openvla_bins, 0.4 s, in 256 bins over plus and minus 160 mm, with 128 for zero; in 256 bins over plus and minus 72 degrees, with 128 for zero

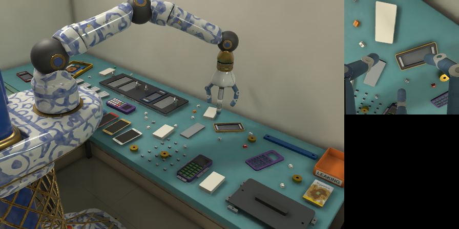R 187 -39 1285, -3 86 51, 73 37 -58, 87, tips 0 -52 147, 44 26 146, -44 26 146. Base. Camera 1516, 2 -86 -51

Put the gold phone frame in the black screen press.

154 165 126 127 175 156 156 128 128 128 128 128 128 128 128 128 128 128 128
